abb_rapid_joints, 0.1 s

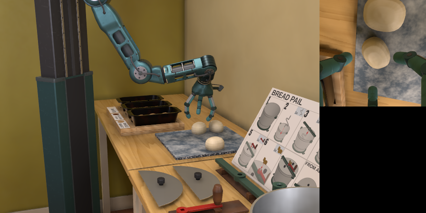R joints -29 22 80 44 -103 106, 386 266 93, -14 -3 -99, 44 -90 -4, 77, tips 0 -47 152, 41 24 153, -41 23 153. Torso joints 745. Base. Camera 1064 -1164 529, -51 83 -24, 86 52 -1
MoveAbsJ [-29.5,22.2,80.1,44.0,-102.8,106.3], vmax, fine, tool0;
g_MoveTo 77.4;
Set_thumb [0.0,-46.9,152.3];
Set_index [41.0,23.7,152.5];
Set_middle [-40.5,23.4,152.8];
Set_torso [745.3];
Set_base [0.0,0.0,0.0];

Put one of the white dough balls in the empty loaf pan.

MoveAbsJ [-29.6,22.1,76.2,43.4,-99.7,103.5], vmax, fine, tool0;
g_MoveTo 77.8;
Set_index [41.4,23.6,152.6];
Set_middle [-40.8,23.7,152.9];
Set_base [0.2,0.0,0.0];
